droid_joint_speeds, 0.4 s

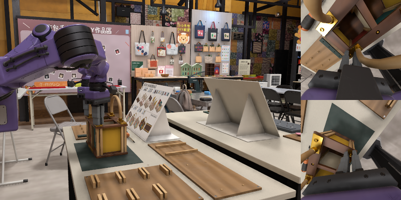R joints 119 44 67 121 -45 -94 -25, 408 -129 144, 0 0 -100, -83 -56 0, 12. L joints 140 19 46 113 -29 -68 25, 420 69 145, -1 -1 -100, -83 -56 1, 15. Torso joints 685. Base. Camera 143 -1082 363, 46 88 -14, 89 -46 0

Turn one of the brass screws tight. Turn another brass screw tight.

[0.38, -0.15, -0.39, 0.00, 0.10, 0.34, 1.83, 0.93, -0.40, 0.29, 0.42, 0.00, -0.31, -0.41, -1.66, 0.93, -0.002, 0.000, 0.000, 0.000]
